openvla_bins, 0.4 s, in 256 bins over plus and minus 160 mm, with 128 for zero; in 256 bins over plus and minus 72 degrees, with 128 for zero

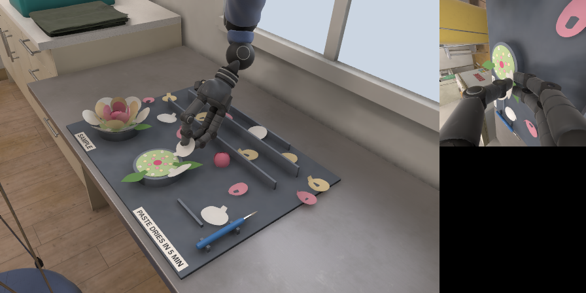R -80 -17 954, -51 86 -2, 54 35 77, 0, tips 0 -10 177, 15 9 178, -15 8 178. Base. Camera 634, 3 -80 -60

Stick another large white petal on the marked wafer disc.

128 136 134 127 129 131 0 128 128 128 128 128 128 128 128 128 128 128 128
